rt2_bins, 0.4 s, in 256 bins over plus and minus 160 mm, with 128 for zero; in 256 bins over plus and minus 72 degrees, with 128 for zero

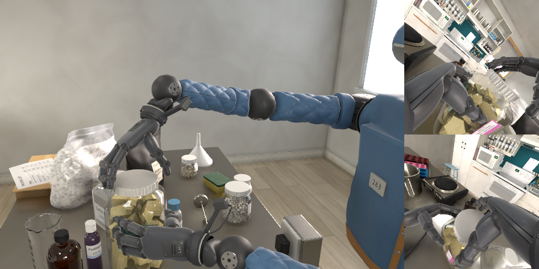R 736 -93 214, -8 27 -96, 94 34 2, 96, tips 17 -21 117, 31 119 115, 6 121 116, -19 116 116. L 734 -38 143, 27 -96 -12, -96 -27 -4, 96, tips 18 10 123, 29 -105 124, 6 -106 125, -17 -98 121. Camera 764 620 559, -22 -92 -32, -97 23 1

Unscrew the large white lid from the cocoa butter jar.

0 132 130 134 128 128 95 1 128 128 128 128 125 130 128 124 131 128 128 128 128 128 128 128 128 128 33 128 128 128 128 128 128 128 128 128 128 128 128
